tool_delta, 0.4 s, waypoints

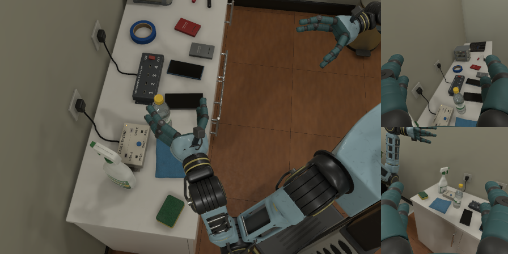R 338 897 688, -91 7 -41, -42 -9 90, 112, tips 19 -66 131, 19 66 131, -19 66 131, -19 -66 131. L -49 805 423, -32 7 95, 92 26 29, 112, tips 19 66 131, 19 -66 131, -19 -66 131, -19 66 131. Camera 1314, -2 90 43, 100 2 0

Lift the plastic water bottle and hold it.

R500500500 L487503505499494498495t500495500i500505500m500505500r500495500
